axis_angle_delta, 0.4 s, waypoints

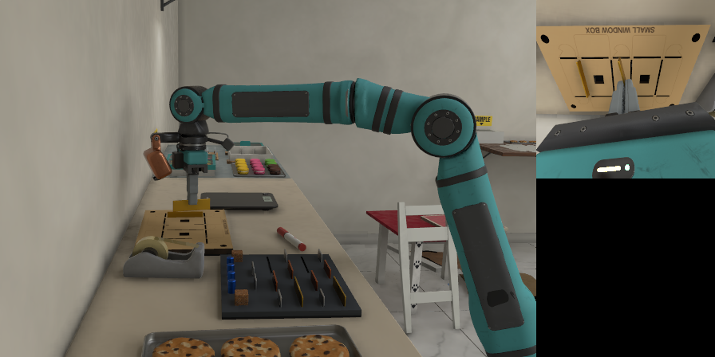R 611 -518 88, 0 0 -100, 9 100 0, 2. Base. Camera 999 682 404, -43 -88 -20, -90 43 3

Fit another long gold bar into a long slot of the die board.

position: 0.8 -3.5 -2.1; rotation: -0.02 0.01 -1.00 12.5; gripper: 0.0
base: 0.0 0.0 0.0
